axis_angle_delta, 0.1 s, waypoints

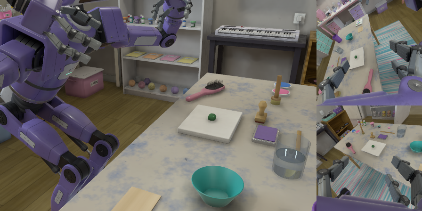R 442 -271 1040, 59 59 -55, 41 -81 -42, 106. L 467 181 1034, 17 -82 -55, -96 -2 -26, 110. Camera 923 -891 1185, -40 83 -40, 90 43 0

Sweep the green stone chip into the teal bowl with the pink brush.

right position: 4.0 -1.5 -2.2; rotation: 0.59 0.57 -0.56 12.7; gripper: 4.9
left position: 3.4 -1.3 -4.8; rotation: -0.17 0.82 0.54 23.4; gripper: 5.6
